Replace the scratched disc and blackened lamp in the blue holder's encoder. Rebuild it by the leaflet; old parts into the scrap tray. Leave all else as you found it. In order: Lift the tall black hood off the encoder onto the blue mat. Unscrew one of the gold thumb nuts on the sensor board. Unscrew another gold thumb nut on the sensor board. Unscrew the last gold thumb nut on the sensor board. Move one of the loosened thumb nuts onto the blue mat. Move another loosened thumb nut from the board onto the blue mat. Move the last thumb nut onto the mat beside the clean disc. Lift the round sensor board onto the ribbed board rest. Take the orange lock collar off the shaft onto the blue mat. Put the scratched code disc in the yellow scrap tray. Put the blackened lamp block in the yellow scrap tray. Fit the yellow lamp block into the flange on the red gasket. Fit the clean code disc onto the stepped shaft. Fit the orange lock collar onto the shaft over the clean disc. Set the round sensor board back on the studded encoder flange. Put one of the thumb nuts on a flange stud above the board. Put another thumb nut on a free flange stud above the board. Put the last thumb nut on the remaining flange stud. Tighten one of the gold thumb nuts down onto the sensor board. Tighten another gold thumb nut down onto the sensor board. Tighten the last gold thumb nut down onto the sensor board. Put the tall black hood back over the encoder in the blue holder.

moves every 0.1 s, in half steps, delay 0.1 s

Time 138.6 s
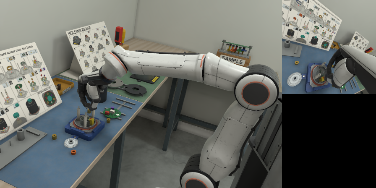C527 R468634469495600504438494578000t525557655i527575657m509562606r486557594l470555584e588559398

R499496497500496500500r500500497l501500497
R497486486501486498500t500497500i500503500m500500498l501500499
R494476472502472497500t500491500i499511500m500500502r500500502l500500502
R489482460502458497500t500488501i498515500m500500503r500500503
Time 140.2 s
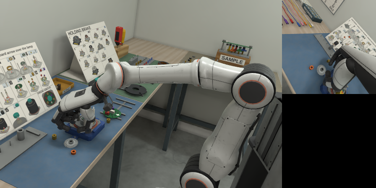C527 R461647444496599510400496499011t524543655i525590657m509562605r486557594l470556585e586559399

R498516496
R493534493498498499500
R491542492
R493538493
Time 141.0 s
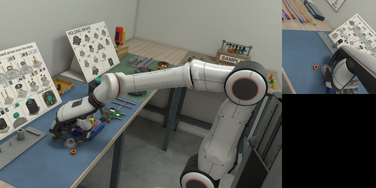C527 R459657442496600509400497498011t524543655i525590657m509562605r486557594l470556585e582558401

R502506501
hold
hold
Rt500504500i500497500
Rt500506500i501495500
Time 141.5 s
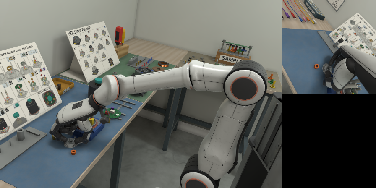C527 R459658442496600509400496498011t524543655i525590657m509562605r486557594l470556585e581558402

Ri501495500
Rt500503500i501494500
Rt500502500i500495500
Rt500502500i500494500
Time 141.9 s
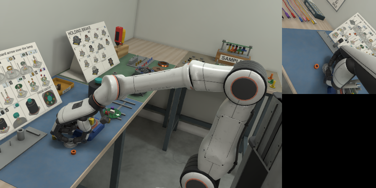C527 R459658442496600509400496498003t524549655i526584657m509562605r486557594l470556585e581558402

Rt500499499i500498498l500500499
Rt501502498i501497497m500500497r500500497l500500497
Rm500499495r500500496l501500496
Rt500504499i500497499r500500496l501501496
Rm500500495r500500496l501501496
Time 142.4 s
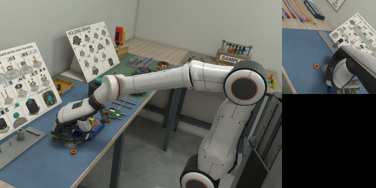C527 R459658442496600509400496498001t525549654i526581656m509561602r486557591l470556582e581558402

Rt500505498i500496499m500500496r500500496l500501497
Ri501495498m500500496r500501496l500501497
Rt501506498i501494498m500500496r500501496l500501497
R500494500m500500496r500501496l500501497
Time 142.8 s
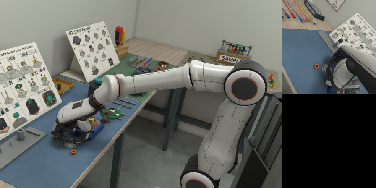C527 R459658442496600509400496498001t524549654i526581656m509561597r486557586l470557578e581558402

R500486500m500500496r499501496l500501497
R500470500m500501497l500501497
R502454504500504500500m500501497r499502498l500501498
R507430519497516501500
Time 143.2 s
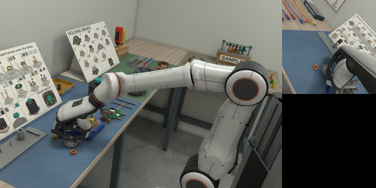C527 R459655442496600509400496498001t525549655i526581657m509561592r486558581l469559574e582559401

R512406533496532502500t500506497m500502498r500502498
R515402544496544502500
R518412551496550502500
R519446557494556501500
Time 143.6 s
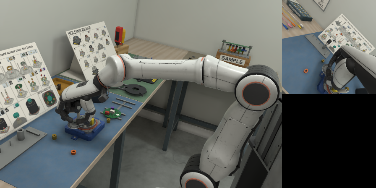C527 R461637449496600507402495520002t524549655i526581657m509564589r486560580l469559573e589559398

R522476563496562502500
R521496565498564503500
R520502562498560503500
R515516547499546502500
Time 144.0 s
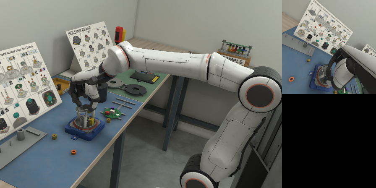C527 R466630461495600504421494560002t524549655i526581657m509564589r486560580l469559572e590560397

R509528527502528501500
R503522511503512499500
hold
hold
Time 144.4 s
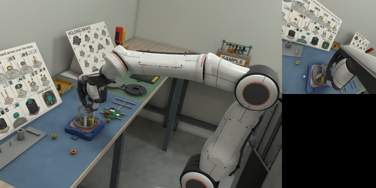C527 R468634468495600504437494578002t524549655i526581657m509564589r486560580l469559572e588559398

R501500498
hold
hold
hold
R500506500t501505498i501496498r500501499
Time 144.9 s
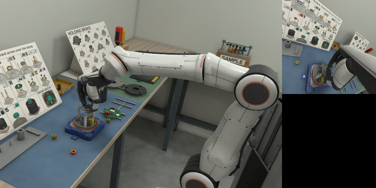C527 R468634468495600505437493578002t524549655i526581657m509564589r486560580l469559572e588559398

R501512498t501504498i501497498r500501500
R501518498t500503499i500497499m500500502r500500501l501500501
R502520501t500502499i500498499m500499503r500499502l501499502
R502518501m500499504r500499503l501499503
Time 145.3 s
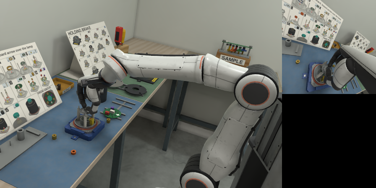C527 R468637468495600505437493578002t524549655i526581657m509564590r486561580l469559573e588559398

R500510500m500499504r500499504l501499503
R500506500m500499504l501499503
R500508500t500501499i500499499m500500504r500499503
R500508500m500500503l500499502
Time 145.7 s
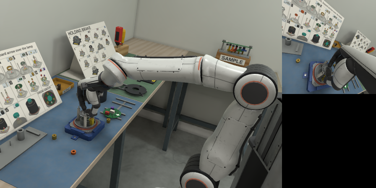C527 R468639468495600505437493578001t524549655i526581657m509562595r486559585l470558577e587559399

R501508498m500500502r500499502
Rt500502499i500498500m500500502l500499502
Rl501500501
Rr499500501l501500501
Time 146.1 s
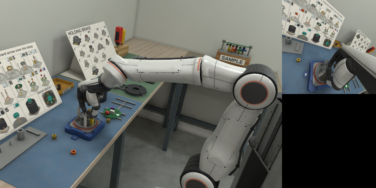C527 R468641468495600505437493578001t524549654i526581657m509562598r486558587l469556579e587559399

hold
R500500500
R500502500m500500501
R500506500
R500508500
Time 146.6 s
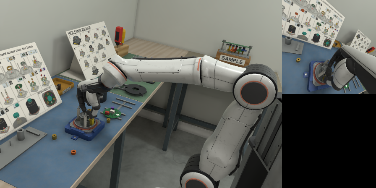C527 R468641468495600505437493578001t524549654i526581657m509562598r485558588l470557580e587559399

R500508500
hold
hold
hold
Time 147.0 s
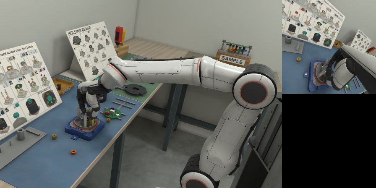C527 R468642468495600505437493577001t524549654i526581657m509562599r485558588l470557580e587559399

Rt500501500i500499500
Rt500501500i500499500
Rt500499500i500501500
Rt500498500i500502500
Rt500497500i500503500
